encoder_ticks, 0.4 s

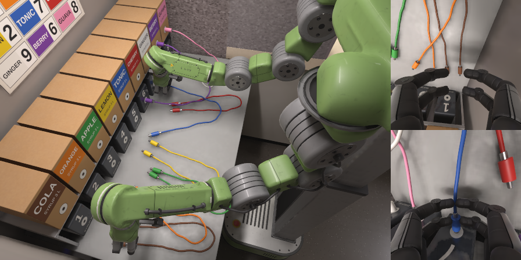R joints -6 14 38 52 118 120 49, 611 -233 901, 13 -35 -93, 0 94 -35, 0, tips 19 -9 130, 18 7 131, -18 14 130, -18 -14 130. L joints 31 -16 80 55 126 144 15, 467 415 1002, 15 3 -99, -20 98 0, 24, tips 18 20 131, 18 -20 131, -18 -20 131, -18 20 131. Torso joints 751. Base. Camera 221 503 1721, 19 -53 -83, -96 -27 -4
1982,2206,2477,2641,3388,3417,2609,0,19,-9,130,18,7,131,-18,14,130,-18,-14,130,2403,1870,2953,2678,3486,3686,2217,24,18,20,131,18,-20,131,-18,-20,131,-18,20,131,751,0,0,2048

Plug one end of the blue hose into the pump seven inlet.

1984,2257,2443,2607,3403,3392,2627,0,19,6,119,18,-16,113,-18,-9,114,-18,10,114,2400,1877,2948,2673,3487,3684,2220,24,18,21,131,18,-19,130,-18,-19,130,-18,20,130,751,0,0,2048
